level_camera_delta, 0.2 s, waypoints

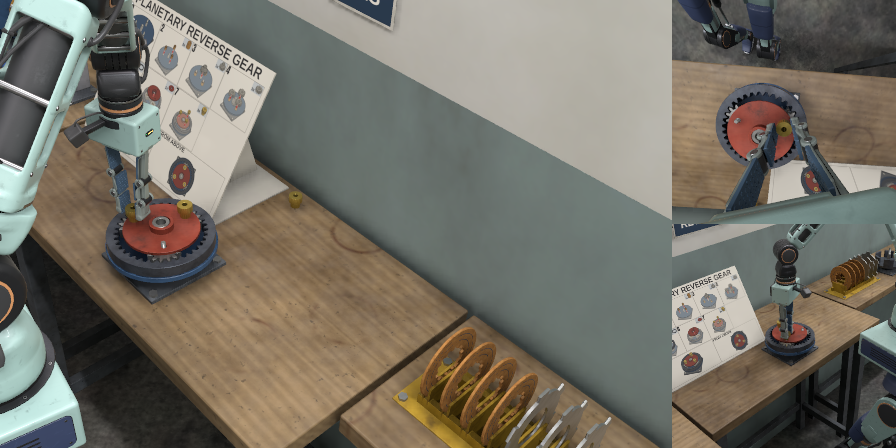R -272 822 1018, 0 100 0, -89 0 45, 25. Base. Camera 934, 5 64 77, 100 -7 0

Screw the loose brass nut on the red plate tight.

R500501500500537500490 B500500500
